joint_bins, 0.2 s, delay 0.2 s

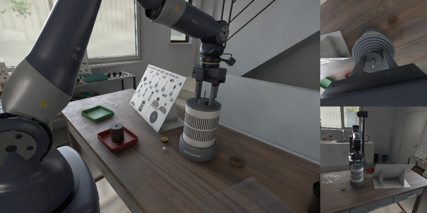R joints 6 40 64 0 76 0, 585 -55 230, -1 0 -100, -10 -99 1, 56. Torso joints 570. Base. Camera 104 -372 438, 59 70 -40, 77 -64 3

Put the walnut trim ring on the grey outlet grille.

129 127 115 128 142 127 157 128 128 128 128
